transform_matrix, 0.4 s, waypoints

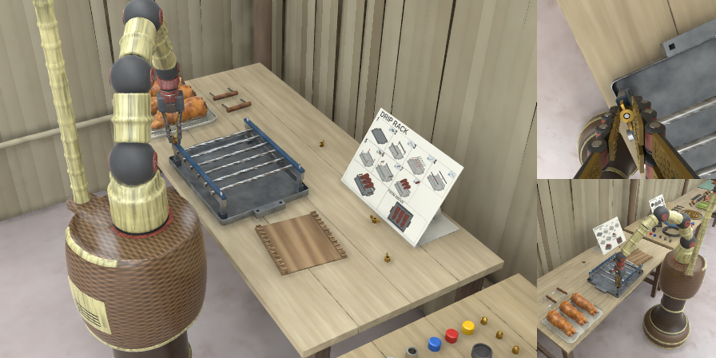R 504 390 128, 1 -1 -100, 76 -65 1, 15. Base. Camera -868 -1259 1462, 61 53 -58, 66 -75 0
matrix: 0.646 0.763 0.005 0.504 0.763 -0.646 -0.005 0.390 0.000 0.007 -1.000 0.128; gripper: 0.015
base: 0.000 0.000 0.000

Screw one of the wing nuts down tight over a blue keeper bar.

matrix: 0.572 0.821 0.003 0.504 0.821 -0.572 -0.004 0.388 -0.002 0.005 -1.000 0.130; gripper: 0.048
